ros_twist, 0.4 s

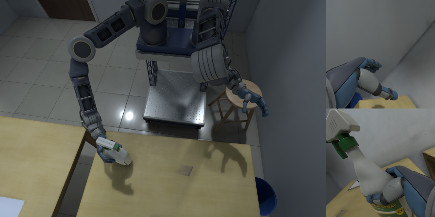R 805 -210 124, 20 96 -17, 98 -20 3, 50, tips 13 7 104, 18 69 105, 3 69 105, -11 70 102. L 575 361 237, 100 2 -5, 2 -100 -1, 74, tips 13 4 105, 17 -82 105, 3 -83 105, -11 -83 102. Camera 948 45 857, -47 -10 -87, -15 99 -3

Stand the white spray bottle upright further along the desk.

right_twist: {linear: {x: 0.005, y: -0.018, z: -0.054}, angular: {x: 0.00, y: 0.00, z: 0.00}}
right_gripper: {position: 0.035}
right_thumb: {thumb_x: 0.000, thumb_y: 0.000, thumb_z: 0.000}
right_index: {index_x: 0.000, index_y: 0.000, index_z: 0.000}
right_middle: {middle_x: 0.000, middle_y: 0.000, middle_z: 0.000}
right_ring: {ring_x: 0.000, ring_y: 0.000, ring_z: 0.000}
left_twist: {linear: {x: 0.000, y: -0.001, z: 0.000}, angular: {x: 0.00, y: 0.00, z: 0.00}}
left_gripper: {position: 0.074}
left_thumb: {thumb_x: 0.000, thumb_y: 0.000, thumb_z: 0.000}
left_index: {index_x: 0.000, index_y: 0.000, index_z: 0.000}
left_middle: {middle_x: 0.000, middle_y: 0.000, middle_z: 0.000}
left_ring: {ring_x: 0.000, ring_y: 0.000, ring_z: 0.000}
